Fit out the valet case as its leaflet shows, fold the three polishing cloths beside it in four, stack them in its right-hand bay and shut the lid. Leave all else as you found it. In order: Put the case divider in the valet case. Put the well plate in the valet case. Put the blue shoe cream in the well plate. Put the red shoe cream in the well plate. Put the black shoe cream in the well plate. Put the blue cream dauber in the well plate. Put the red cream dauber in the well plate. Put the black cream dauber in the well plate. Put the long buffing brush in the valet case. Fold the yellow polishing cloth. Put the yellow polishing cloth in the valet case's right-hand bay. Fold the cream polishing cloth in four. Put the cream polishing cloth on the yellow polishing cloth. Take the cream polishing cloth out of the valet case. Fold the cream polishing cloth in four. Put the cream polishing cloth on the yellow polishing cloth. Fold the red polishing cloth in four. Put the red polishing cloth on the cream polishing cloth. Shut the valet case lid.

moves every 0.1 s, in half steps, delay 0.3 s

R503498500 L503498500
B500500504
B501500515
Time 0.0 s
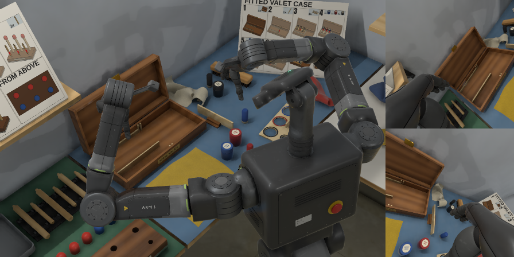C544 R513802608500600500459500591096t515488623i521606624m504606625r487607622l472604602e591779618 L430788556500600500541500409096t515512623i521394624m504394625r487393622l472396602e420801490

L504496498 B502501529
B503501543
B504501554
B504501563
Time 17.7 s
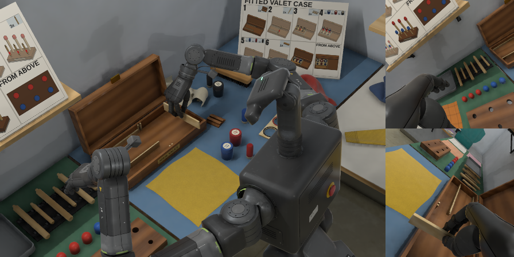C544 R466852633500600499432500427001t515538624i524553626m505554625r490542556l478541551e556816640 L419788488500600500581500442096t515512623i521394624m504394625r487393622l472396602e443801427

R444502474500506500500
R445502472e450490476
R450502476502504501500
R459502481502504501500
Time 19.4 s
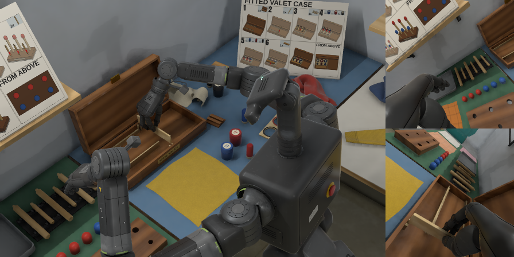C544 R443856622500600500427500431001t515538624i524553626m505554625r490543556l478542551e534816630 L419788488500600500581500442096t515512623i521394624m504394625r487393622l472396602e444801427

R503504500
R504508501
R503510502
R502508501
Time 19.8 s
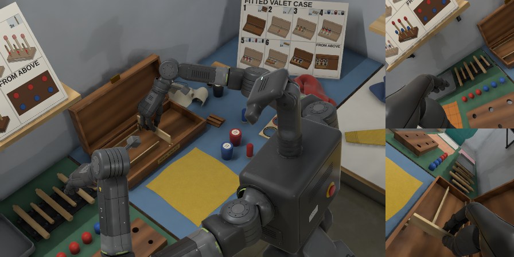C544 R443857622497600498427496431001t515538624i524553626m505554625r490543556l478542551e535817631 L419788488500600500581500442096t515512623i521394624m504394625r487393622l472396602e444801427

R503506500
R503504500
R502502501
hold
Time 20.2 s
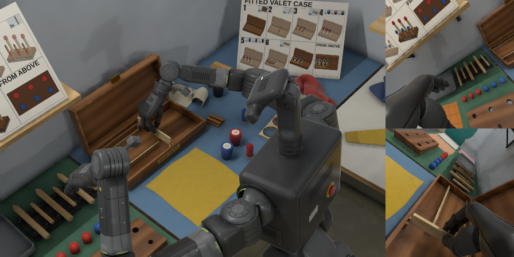C544 R443859622497600497427496431001t515538624i524553626m505554625r490543556l478542551e536819631 L419788488500600500581500442096t515512623i521394624m504394625r487393622l472396602e444801427

hold
R503498500
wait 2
R503500500
R503504500
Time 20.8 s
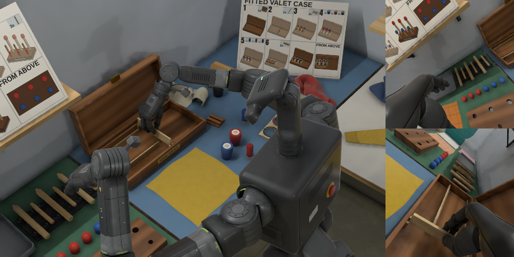C544 R443860622497600497427496431001t515538624i524553626m505554625r490543556l478542551e536819630 L419788488500600500581500442096t515512623i521394624m504394625r487393622l472396602e444801427

R503508500
R504510501
R504512501
R503512500
R502514501
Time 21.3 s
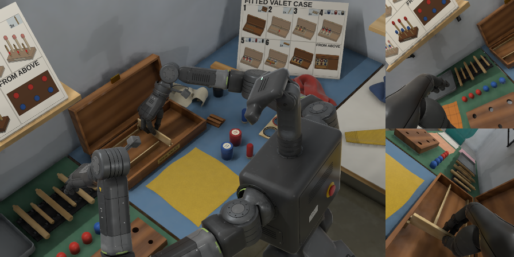C544 R443861622497600498427496431001t515538624i524553626m505554625r490543556l478542551e536820630 L419788488500600500581500442096t515512623i521394624m504394625r487393622l472396602e444801427

R502514501
R503512500
R503510500
R504508501
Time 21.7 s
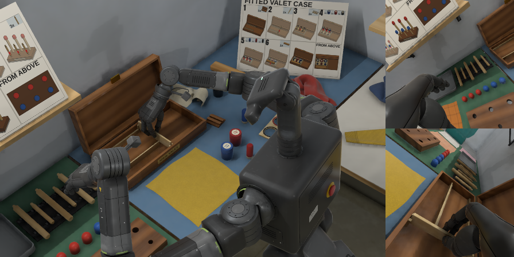C544 R443864622497600497427496431001t515538624i524553626m505554625r490543556l478542551e536821630 L419788488500600500581500442096t515512623i521394624m504394625r487393622l472396602e444801427

R503506500
Rt505520492i496486494
hold
hold
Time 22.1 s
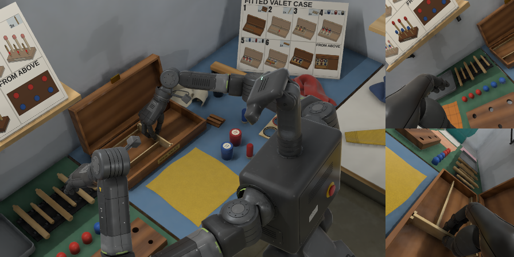C544 R443867622497600497427496431001t515538624i524553626m505554625r490543556l478542551e536823630 L419788488500600500581500442096t515512623i521394624m504394625r487393622l472396602e444801427

Rt502510497i499493498m500495498
Rt501500500i501500500m500499500
Rt500499500i501501500m500501500
Rt500499500i500502500m500502500
Rt500499500i500502500m500503500
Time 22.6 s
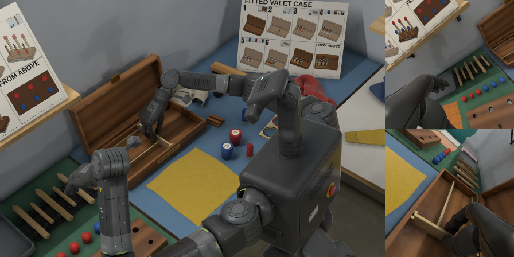C544 R443867622497600497427496431001t515538624i522553626m505554625r490543556l478542551e536823630 L419788488500600500581500442096t515512623i521394624m504394625r487393622l472396602e444801427

Rt500498500i500503500m500503500
Rt500492500i500512500m500508500r500499502l501498502
Rt500492500i500512500m500508500r500498506l500499502
Ri500508499m501507500r500499505l501498505
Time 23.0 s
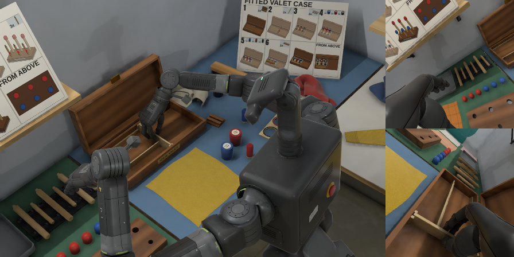C544 R443867622497600497427496431006t515535624i523555626m505557625r490543556l478542551e536823630 L419788488500600500581500442096t515512623i521394624m504394625r487393622l472396602e444801427

Rr500499503l500499503
Rr500500502l501498503
Rr500500502l501499503
Rr500500502
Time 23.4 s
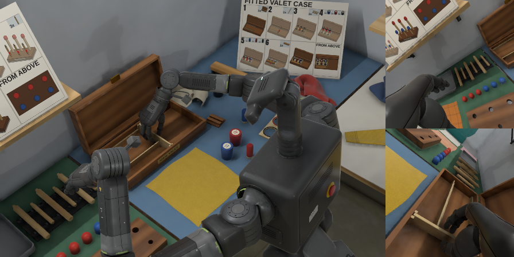C544 R443867622497600497427496431023t514528624i523566626m506565625r490541561l478540554e536823630 L419788488500600500581500442096t515512623i521394624m504394625r487393622l472396602e444801427

Rr500500502l500500502
Rr500500502
Rl500500501
Rr500499501
R502496501
R502484501
R503468500
R504448501
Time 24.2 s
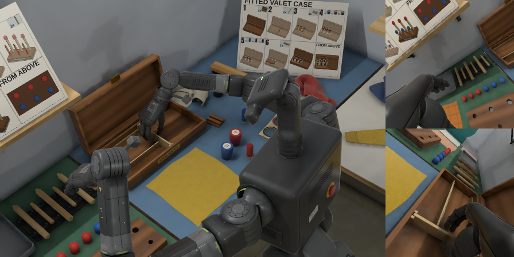C544 R443867622497600497427496431025t515527624i523567625m506567625r490541566l479539559e536823630 L419788488500600500581500442096t515512623i521394624m504394625r487393622l472396602e444801427

R506434502e500466510
R513428503498504499500e510464516
R528434504498508499500e527472521
R548452507500514500500e552486531
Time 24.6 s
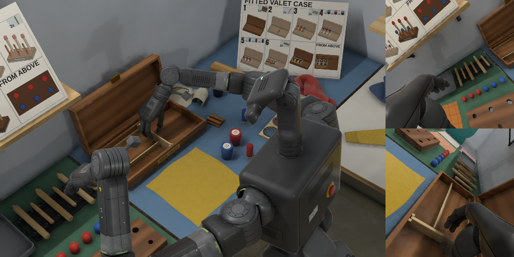C544 R443862622497600498427496431025t515527624i523567625m506567625r490540566l479539559e536820630 L419788488500600500581500442096t515512623i521394624m504394625r487393622l472396602e444801427

R566468513500518500500
R582484516498524499500
R586490517498526499500
R590494515500526497500
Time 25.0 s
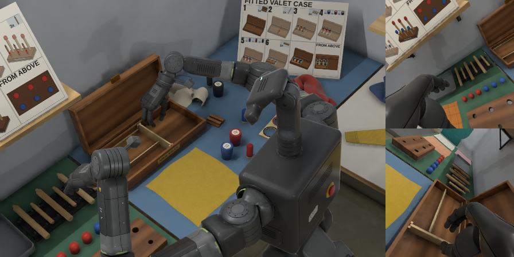C544 R448849623497600498424496436025t515527624i523567625m506567625r490540566l479539559e542815635 L419788488500600500581500442096t515512623i521394624m504394625r487393622l472396602e444801427

R592496516501528498500
R592494516501528498500
R592494516498526499500
R589494516498526499500
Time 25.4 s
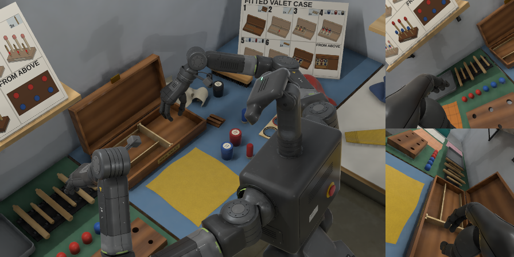C544 R465847627498600498413497450025t515527624i523567625m506567625r490540566l479539559e562815642 L419788488500600500581500442096t515512623i521394624m504394625r487393622l472396602e443801427

R590494518500528497500
R590494515501528498500e601470488
R590494515501526498500
R589494516498526499500
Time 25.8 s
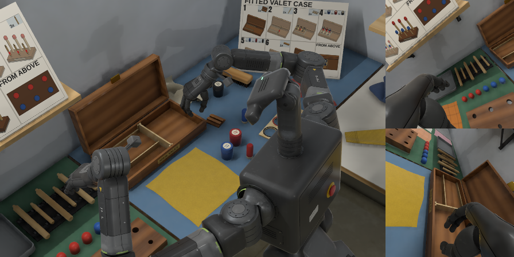C544 R484846630498600499405498469025t515527624i523567625m506567625r490540566l479539559e583813643 L419788488500600500581500442096t515512623i521394624m504394625r487393622l472396602e443801427

R589494516498526499500
R590496515500526497500
R587496515500526497500
R590498515500528497500
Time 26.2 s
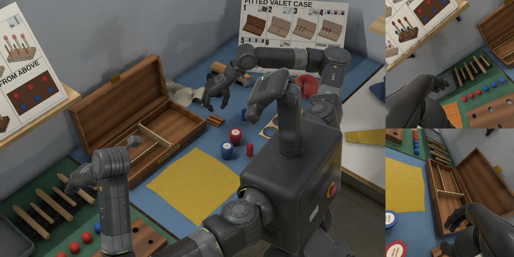C544 R503845634498600500401498488025t515527624i523567625m506567625r490540566l479539559e604807640 L419788488500600500581500442096t515512623i521394624m504394625r487393622l472396602e443801427

R590500512501530498500
R588504508501530498500
R589510506498530499500
R589514504498530499500
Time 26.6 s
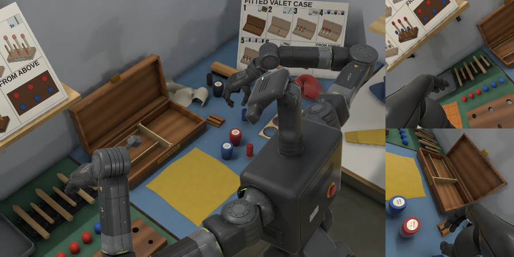C544 R522844637500600500400500508025t515527624i523567625m506567625r490540566l479539559e623799630 L419788488500600500581500442096t515512623i521394624m504394625r487393622l472396602e443801427

R588516501500530500500e560462417
R588516501500532500500e555468414
R586514501500532500500
R586518501498530499500
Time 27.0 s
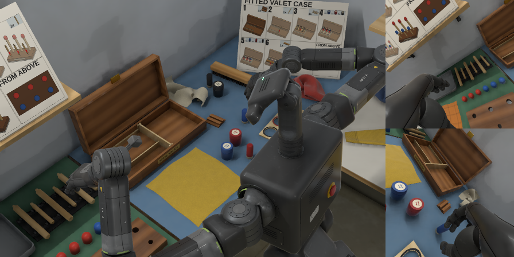C544 R540846638500600500404500529025t515527624i523567625m506567625r490540566l479539559e639789615 L419788488500600500581500442096t515512623i521394624m504394625r487393622l472396602e443801427

R577522502498528499500
R554536502501520498500
R530546501501512498500
R512548501e501512506
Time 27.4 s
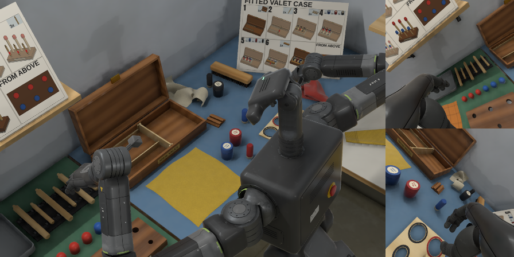C544 R559850638499600500414500550025t515527624i523567625m506567625r490540566l479539559e649782597 L420788488500600500581500442096t515512623i521394624m504394625r487393622l472396602e444801427

R502538501
R499520502
R499506502
hold
